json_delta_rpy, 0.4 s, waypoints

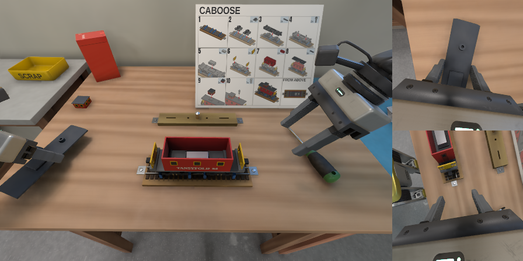R 339 -201 127, 2 44 -90, 100 -4 0, 65. L 350 368 44, 37 -12 -92, -32 -95 0, 59. Base. Head 0 48. Camera 119 0 387, 67 0 -74, 0 -100 0

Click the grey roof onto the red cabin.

{"right": {"position": {"x": -0.1, "y": -0.1, "z": 0.0}}, "left": {"position": {"x": -2.3, "y": -62.8, "z": 65.5}, "rotation": {"roll": -0.1, "pitch": 0.3, "yaw": -12.0}, "grip": 0.52}, "base": {"forward": -0.2, "left": 0.0, "turn_left": 0.0}}
